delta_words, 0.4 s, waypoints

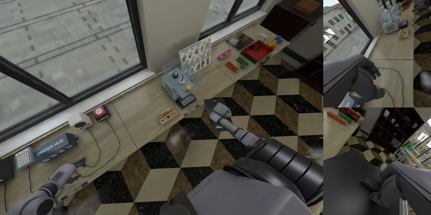R 501 874 312, 0 100 0, 98 0 18, 12, tips 15 31 124, 21 58 126, 5 57 125, -12 43 56, -28 40 51. L -453 693 -90, -1 100 0, -18 0 -98, 32, tips 15 -23 125, 23 -70 125, 5 -70 125, -11 -40 66, -27 -38 60. Base. Camera 997, 0 92 39, 100 0 0

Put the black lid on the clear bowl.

R right 1 up 2 tipaway 0 close 12t504532486i498482492m500485492r500499501l500500500 L right 2 tipaway 0 open 1t500500500i500500501m500500500r500500500l500500500 B500499500
